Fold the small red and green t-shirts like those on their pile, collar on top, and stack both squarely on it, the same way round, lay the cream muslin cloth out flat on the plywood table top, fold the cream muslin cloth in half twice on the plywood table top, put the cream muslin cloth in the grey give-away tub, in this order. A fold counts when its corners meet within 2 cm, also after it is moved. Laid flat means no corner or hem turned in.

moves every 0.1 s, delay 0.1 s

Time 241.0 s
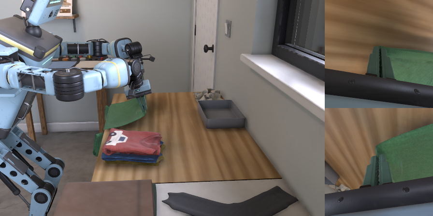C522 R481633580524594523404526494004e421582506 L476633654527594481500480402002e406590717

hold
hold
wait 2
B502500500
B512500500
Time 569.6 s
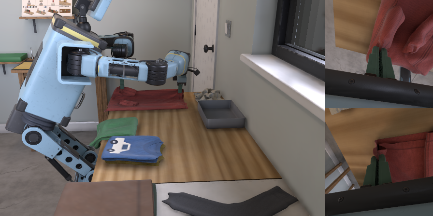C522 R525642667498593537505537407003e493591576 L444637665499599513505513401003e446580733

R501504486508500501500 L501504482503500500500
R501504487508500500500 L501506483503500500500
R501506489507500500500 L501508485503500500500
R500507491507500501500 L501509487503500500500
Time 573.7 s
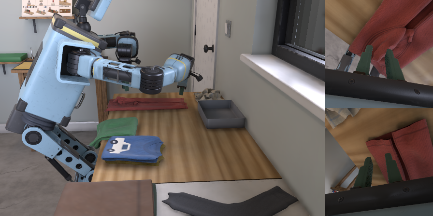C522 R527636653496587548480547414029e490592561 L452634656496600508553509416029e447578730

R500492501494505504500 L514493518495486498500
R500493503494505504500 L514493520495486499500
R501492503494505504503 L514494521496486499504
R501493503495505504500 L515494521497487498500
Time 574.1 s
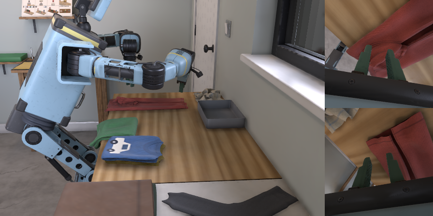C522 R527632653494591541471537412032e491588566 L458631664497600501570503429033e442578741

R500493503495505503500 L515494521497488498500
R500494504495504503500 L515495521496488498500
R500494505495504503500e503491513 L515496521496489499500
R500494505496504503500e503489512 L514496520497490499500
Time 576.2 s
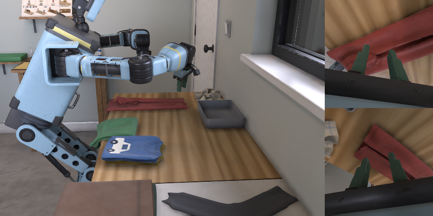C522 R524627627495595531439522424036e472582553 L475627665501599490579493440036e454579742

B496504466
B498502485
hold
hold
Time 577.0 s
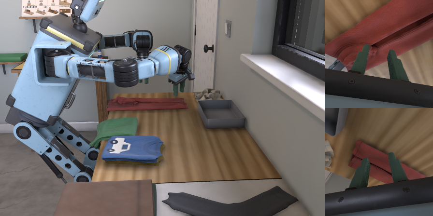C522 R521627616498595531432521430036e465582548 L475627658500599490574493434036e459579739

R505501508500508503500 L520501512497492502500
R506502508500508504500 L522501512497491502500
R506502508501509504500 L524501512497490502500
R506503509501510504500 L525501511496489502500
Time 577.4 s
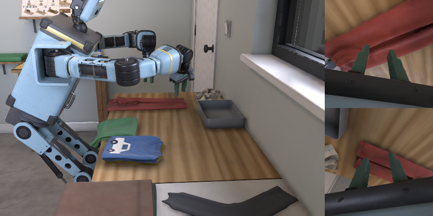C522 R523627619497595531423518438036e467582553 L484627663499599486582493444036e457581742

R506503510500511504500 L527502511496488503500
R506504510500511505500 L528503510496488503500
R506504510500512505500 L529503508496488503500
R506506510500512505500 L529503506496488503500
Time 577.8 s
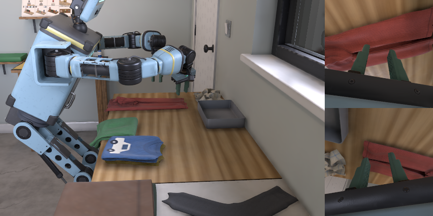C522 R526629623496594533413513452036e468583558 L496628667498598479591494459036e457583743

R506506510500512505500 L529504503496488503500
R505507510500512505500 L529506500496487503500
R504508510500512505500 L528508498496487503500
R503509510500511505500 L527510497496488504500
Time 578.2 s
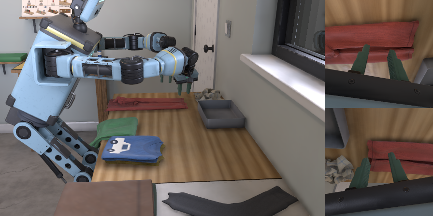C522 R528631628494594534405506468036e470584564 L509630668497596473597497478036e459586739

R503511509500510505500 L526513497496489504500
R502512508500510505500 L524515497497490504500
R502513508500510505500 L522515497497490503500
R502512507500509504500 L520515497497491503500
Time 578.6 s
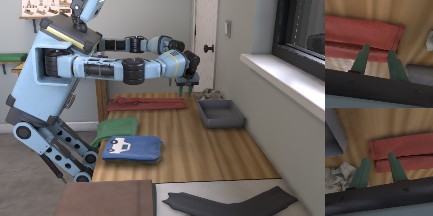C522 R529636631493593535401498484036e471587569 L520636667495595468600503494036e461589731

R501512506500508503500 L518515498498492503500
R501510506500506503500 L516513498498493503500
R501506503 L510507498
hold
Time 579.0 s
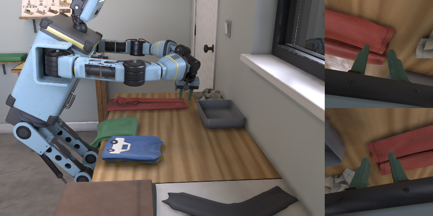C522 R530641634491593536400493494036e471589572 L527642667495593464600507505036e463591724

R500499500500501500500 L500500500
hold
R500500500
hold
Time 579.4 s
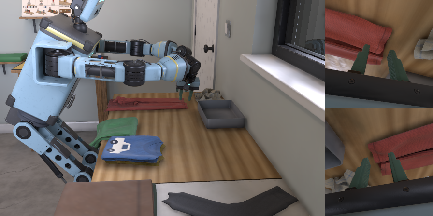C522 R530641634492593536400493495036e471589571 L527642666495593464600507505036e463591724

hold
hold
L500500501
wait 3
R500504501 L500504500
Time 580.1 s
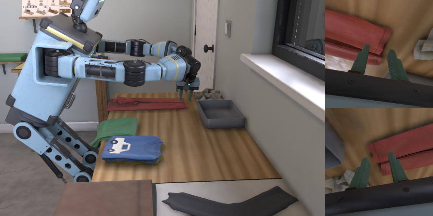C522 R530641634492593536400493495036e471589571 L527642667495593464600507505036e463591724

R501508502 L500508501
R501512502 L501512502
R501513503 L501512503
R501514503 L501513502
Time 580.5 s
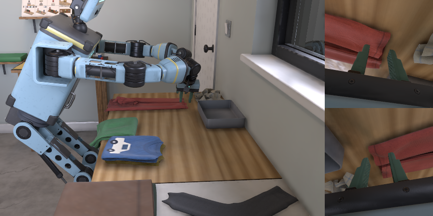C522 R530646635492593536400493495036e471591573 L527646667495593464600507505036e462593724

R501513502 L501513503
R501512502 L500512502
R501510502 L500510502500499500500
hold
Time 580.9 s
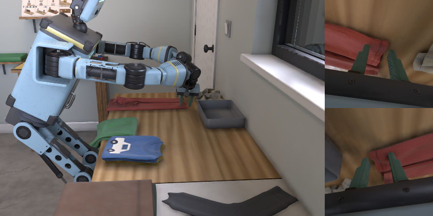C522 R531651636492593536400493495036e471593575 L527652668495593464600507505036e462596724

hold
R500500500
L500500500
L500501500
R500503501 L500504499
R500507501 L500507499
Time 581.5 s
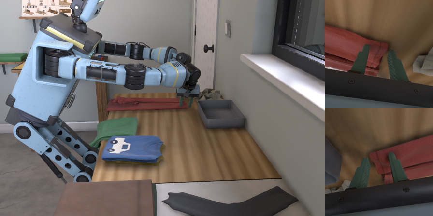C522 R531651636492593536400493495036e470594575 L527652669495593464600507506036e462596724

R500509501 L500508499
R500508501 L500507499
R499506501 L500506499
L500505499
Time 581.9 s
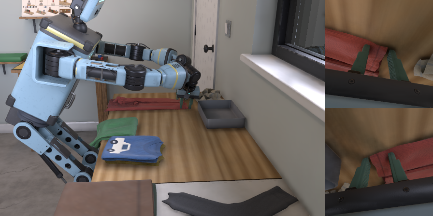C522 R531653636492593536400493495036e470595576 L527655668496593464600507506036e462597723

R500505501
hold
L500504499
R500504501
hold
R499504501500499500495 L500503500500500501496
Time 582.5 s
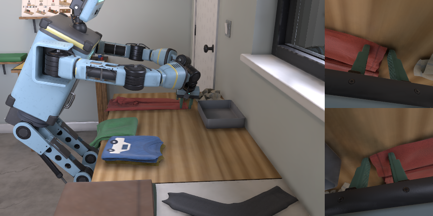C522 R531653636492593536400493495036e470595576 L527655668496593464600506506036e462597723

L499503500
R498504500500500501491 L498503499500501501492
R497503500 L497503499
R497503500500500500495 L497503499500500500494
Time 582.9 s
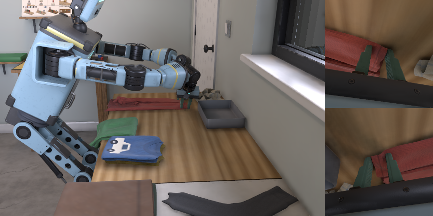C522 R530653636492593536400493495027e470595575 L527655668496593464600507505027e462597724

R497504500 L496503500
R497504500500500500496 L497503500500500500496
R497504500 L497504500
R497504500500500500495 L498504500500500501495
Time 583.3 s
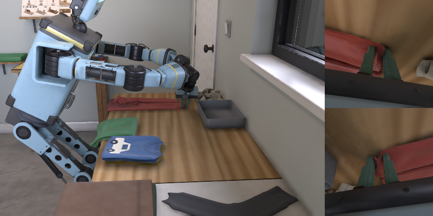C522 R529653636492593536400493495018e470595574 L526655668496593464600506505017e461598725

R496504500 L497504500
R497504500500500500497 L497504500500500500497
R497504500 L497503500
R497505500499500501497 L498504500500500500497
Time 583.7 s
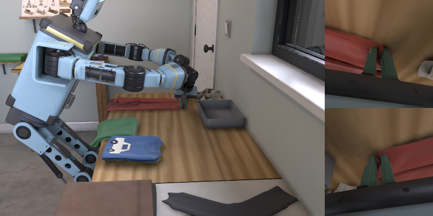C522 R528653636492593536400494495010e470595572 L524655668496593464600507505010e461598727

R497504499 L497504500
R497504500
R498505500500500500495 L498504500
hold
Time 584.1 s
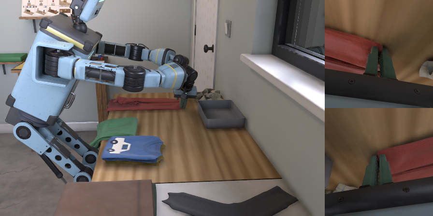C522 R527653636492593536400493495003e470595571 L524655668496593463600506505006e461598728

hold
hold
R499504500 L500504500501500501490
hold
hold
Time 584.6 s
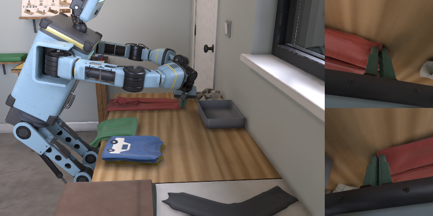C522 R527653636492593536400494495003e470595571 L523655667495593464600507505004e461598727

hold
R500505500
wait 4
R498497499500500499500 L499497501500500499500
R497490499 L498490502500500497500
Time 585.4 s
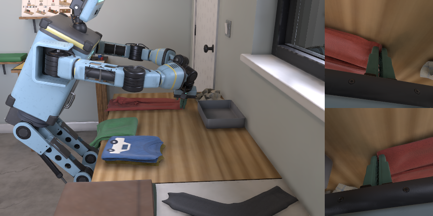C522 R527653636492593536400494495003e470595570 L523655668495593464600507505004e461598728

R496483499500500498500 L496483502501500496500
R494479499500500497500 L494479501501500497500
R493477498500500496500 L493478501500500496500
R492477499500500495500 L493478501500500495500
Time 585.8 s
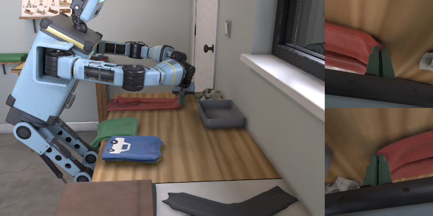C522 R525646636496593536400498495003e469591564 L521647668500593464600502505004e459594734

R490476499500500494500 L491476501501500495500
R487475499500500494500 L488476500501500495500
R485476499501500494500 L485476500500500494500
R483477500501500494500 L484476500500500493500
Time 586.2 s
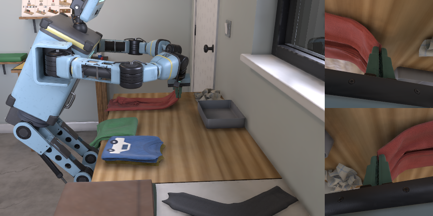C522 R520635636504593536400506495003e468586556 L517637668508593465600494506004e457590742

R481477499500500494500 L482477500501500494500
R479477499500500494500 L481478500501500494500
R477479499500499494500 L478480499501500494500
R476481499500499494500 L477481499500500494500
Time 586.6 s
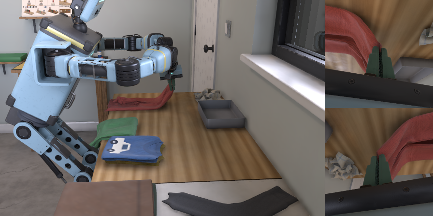C522 R511625635513592536401516495003e465581549 L509627668517592465599484505003e454586749

R476483498500500494500 L476482500500500494500
R476485498501500494500 L476485500501500494500
R475487499501500495500e493489487 L476488499501500494500
R476489499500500495500 L477489499501500494500
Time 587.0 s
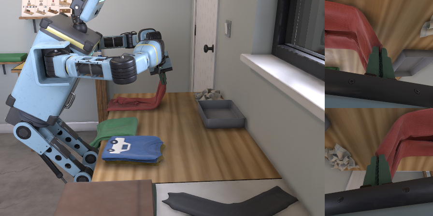C522 R501618635521590537403525495003e462577542 L498619667525590466597475505003e450583755

R477490498500500495500 L477491500501500495500
R477492498500500495500 L478493500500500496500
R478493498500500496500 L479493499500500495500
R479495499500500496500 L480494499501500495500
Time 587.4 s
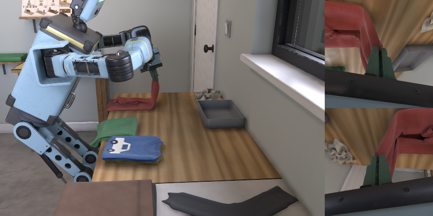C522 R491614634528588537405532495003e460574539 L489615667532588466594468506003e447581758

R481496499500500496500 L482496500501500496500
R484497499500500497500 L484497500500500497500
R490498500500500498500 L491498500e498496502
Le499496502
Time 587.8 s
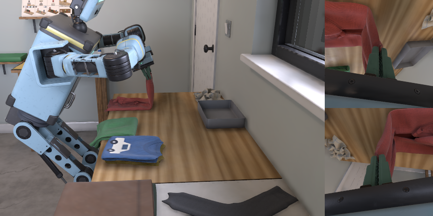C522 R483612634532587538407537495003e459573537 L481613667537586466592462505003e446580760

hold
L500500500
hold
hold
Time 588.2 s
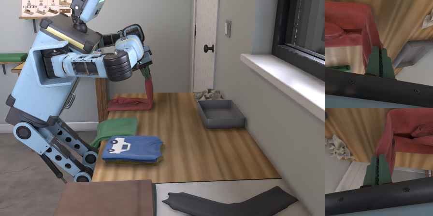C522 R483612634533587538407537495003e459573537 L481613667537587466593463505003e446579760

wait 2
L501500500
R502500500 L502500500 B499500500
R503500500 L503500500 B497500500
R503500500 L503500500 B496500500
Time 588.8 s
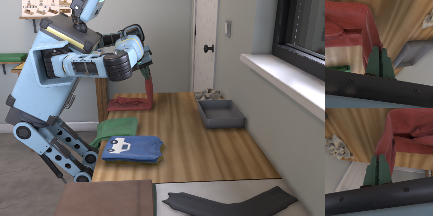C522 R483612634533587537407537495003e459573538 L481613667537587466593463505003e446579760

R503500500 L503500500 B495500500
R505500500 L505500500 B495500500
R506500500 L507500500 B494500500
R507500500 L507500501 B493500500
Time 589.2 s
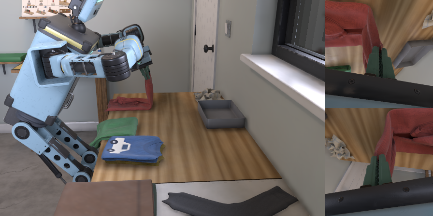C522 R483612634533587537407537495003e457573538 L481613667537587466593463505003e444579759

R508499500 L507499501 B492500500
R508499500e500496501 L508499501 B492500500
R509500500 L509500500 B491501500
R510500501 L510500500 B490501500
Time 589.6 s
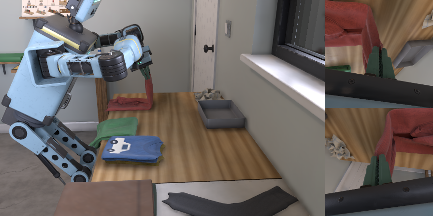C522 R483612634533587537407537495003e453573538 L481613667537587466593462505003e441580758

R510500501 L510500501 B489500500
R511499500 L511500501 B488500500
R512500500 L512500500 B488500500
R513500501 L512500500 B487500500
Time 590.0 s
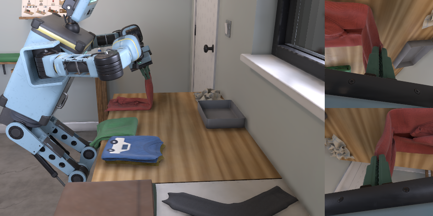C522 R483612634533587537407537495003e449573539 L481613667537587466593462505003e437580757

R513500501 L513500501 B487500500
R513499501 L513499501 B486500500
R514499501 L514499500 B485500500
R515500500 L515500500 B485501500
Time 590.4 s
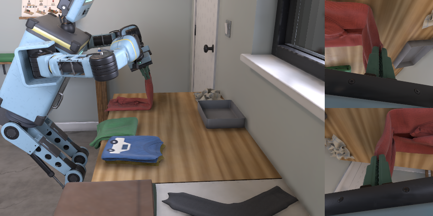C522 R482612634533587537407537495003e444574540 L481613667537587466593462505003e432580755

R515500500 L515500500 B485501500
R516500501 L515500501 B484500500
R516500501 L516500501 B483500500
R515500500 L515499500 B483500500
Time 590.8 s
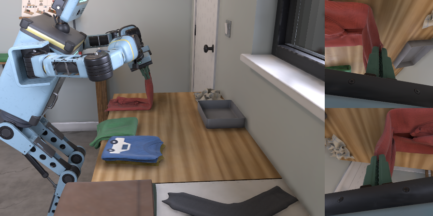C522 R483612634533587537407537495003e438575542 L481614667537587466593462505003e426581753

R516500501 L516499501e504497494 B483500500
R517500502 L517500501e504497494 B483500500
R517500501 L517500501e503499495 B483501500
R517500500 L517499500e503500495 B483501500
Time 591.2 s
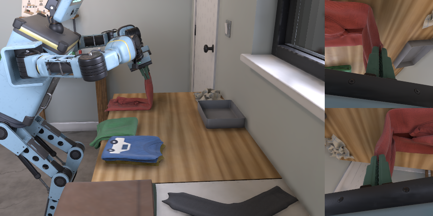C522 R482612634533587537407537495003e432575545 L480614667537587467593462505003e421580750

R517500501 L517499501 B483500500
R517500501 L517501501500500500500 B483500500
R517499500 L517499500 B482500500
R516500501 L516500501 B482500500
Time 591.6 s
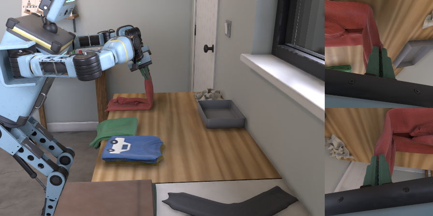C522 R482612634533587537407537495003e426576548 L480613667537587467593462505003e415580746

R516500501 L516500501 B483500500
R517500501 L516500500 B483501500
R517500501 L517500500 B483501500
R516500501 L516499501 B484500500
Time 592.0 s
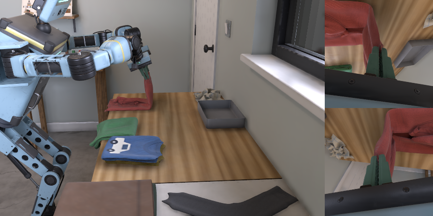C522 R482612634533587537407537495003e420576552 L480614667537587467593462505003e410580742

R516499500 L515499501 B484500500
R516500500 L516500500 B484500500
R515500501 L515500500 B484500499
R514500502 L515500501499500499500 B485501500
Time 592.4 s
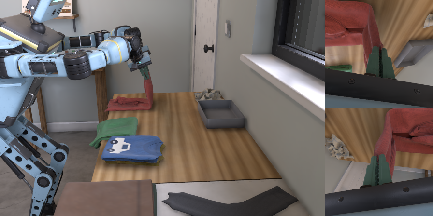C522 R482612634533587537407537495003e414576556 L480613667537587467592462505003e405580737

R514500501 L514500500 B485501500
R514500501 L514500501 B486500500
R513500500 L513500500500500500500 B487500500
R513500500 L513499500 B487500500
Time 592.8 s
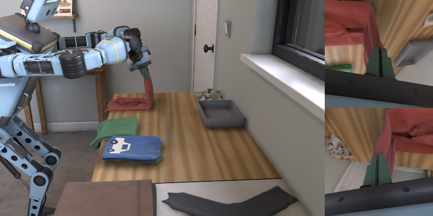C522 R481612634533587537407537495003e410576560 L479613667537586466592462505003e400580733

R512501501 L512500501 B487500500
R511500501 L511500501 B488500500
R510500500 L510499500 B489500500
R511500500 L510500500 B490500500
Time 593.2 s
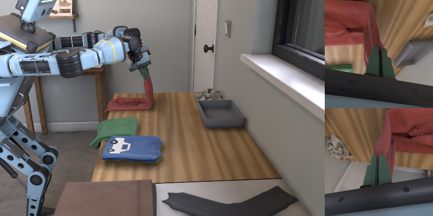C522 R481612634533587537407537495003e405577564 L479613667537586466592462505003e397580728

R510500500 L509500500 B491500500
R508500501 L508500500 B492501500
R508500501 L508500500 B492501500
R507500501 L507500501 B493500500
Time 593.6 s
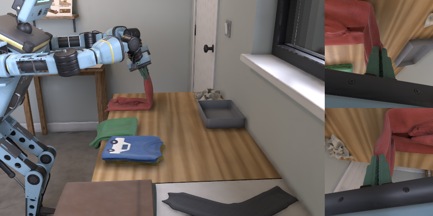C522 R481612634533587537407537495003e402576568 L479613667537586466592462505003e394579725

R506499500 L506500500 B494500500
R505499499501500500500 L505500500 B495500500
R504500500 L505500500 B495500500
R503501501 L504500500 B496500500
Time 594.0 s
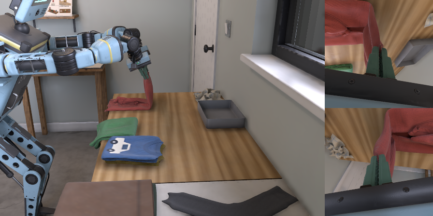C522 R481612634533587538407537495003e400576570 L479613667537586467592462505003e392579722

R503500500 L502500500
B499500500
L502500501
hold
